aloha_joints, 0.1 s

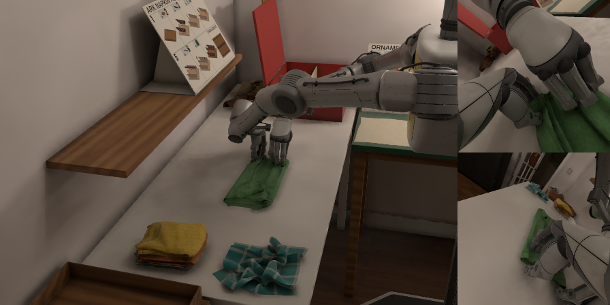R joints 31 58 -46 108 94 -55 -51, 534 -221 19, 1 11 -99, 5 99 11, 38, tips 14 24 134, 25 78 136, 7 78 136, -11 79 131. L joints 89 -6 -141 37 18 37 90, 627 -230 17, 0 4 -100, 5 100 4, 38, tips 14 -23 134, 25 -78 135, 6 -78 135, -11 -79 132. Torso joints 739. Base. Camera 185 1414 888, 29 -85 -45, -95 -30 -4
[1.549, -0.100, -2.467, 0.653, 0.313, 0.640, 1.571, 0.37, 0.014, -0.023, 0.134, 0.025, -0.078, 0.135, 0.006, -0.078, 0.135, -0.011, -0.079, 0.132, 0.545, 1.012, -0.804, 1.885, 1.638, -0.958, -0.886, 0.37, 0.014, 0.024, 0.134, 0.025, 0.078, 0.136, 0.007, 0.078, 0.136, -0.011, 0.079, 0.131, 0.739, 0.000, 0.000, 0.000]

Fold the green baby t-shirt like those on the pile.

[1.540, -0.102, -2.463, 0.636, 0.298, 0.648, 1.581, 0.37, 0.014, -0.023, 0.134, 0.025, -0.078, 0.135, 0.006, -0.078, 0.135, -0.011, -0.078, 0.132, 0.539, 1.005, -0.805, 1.872, 1.646, -0.956, -0.902, 0.37, 0.014, 0.023, 0.134, 0.025, 0.078, 0.136, 0.007, 0.078, 0.136, -0.011, 0.079, 0.131, 0.738, 0.000, 0.000, 0.000]
